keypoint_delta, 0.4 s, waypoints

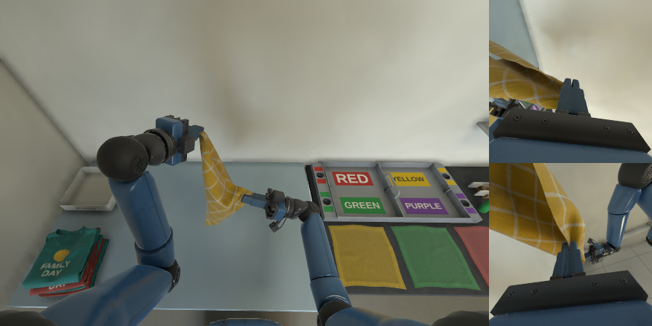R 5 607 368, -94 -33 5, 5 -29 -96, 2. L -121 381 426, 36 45 81, 15 -89 43, 2. Base. Head 0 50. Camera 976, 0 77 64, 100 0 0

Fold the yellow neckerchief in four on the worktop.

R534477504492533506488540495 L501520499483515498485507500 B500500500 E500500
